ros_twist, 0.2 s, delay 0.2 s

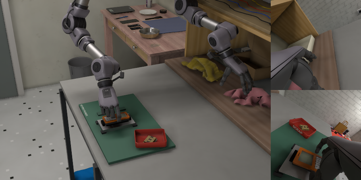R 362 -440 45, 5 6 -100, 87 -49 1, 33, tips 15 13 111, 24 79 112, 5 43 69, -12 41 60, -27 39 55. L 642 -2 141, 1 -1 -100, -99 -14 -1, 96, tips 15 12 123, 26 -105 124, 5 -106 125, -16 -106 122, -40 -102 103. Base. Camera 1384 -1250 890, -65 59 -48, 68 74 -1

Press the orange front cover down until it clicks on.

right_twist: {linear: {x: -0.001, y: 0.004, z: 0.015}, angular: {x: -0.17, y: 0.05, z: 0.05}}
right_gripper: {position: 0.033}
right_thumb: {thumb_x: 0.000, thumb_y: 0.000, thumb_z: 0.000}
right_index: {index_x: 0.000, index_y: 0.000, index_z: 0.000}
right_middle: {middle_x: 0.000, middle_y: 0.001, middle_z: 0.007}
right_ring: {ring_x: 0.001, ring_y: 0.000, ring_z: 0.007}
right_little: {little_x: 0.000, little_y: 0.000, little_z: 0.000}
left_twist: {linear: {x: 0.000, y: 0.000, z: 0.000}, angular: {x: 0.00, y: 0.00, z: 0.00}}
left_gripper: {position: 0.096}
left_thumb: {thumb_x: 0.000, thumb_y: 0.000, thumb_z: 0.000}
left_index: {index_x: 0.000, index_y: 0.000, index_z: 0.000}
left_middle: {middle_x: 0.000, middle_y: 0.000, middle_z: 0.000}
left_ring: {ring_x: 0.000, ring_y: 0.000, ring_z: 0.000}
left_little: {little_x: 0.000, little_y: 0.000, little_z: 0.000}
cmd_vel: {linear: {x: 0.000, y: 0.000}, angular: {z: 0.00}}
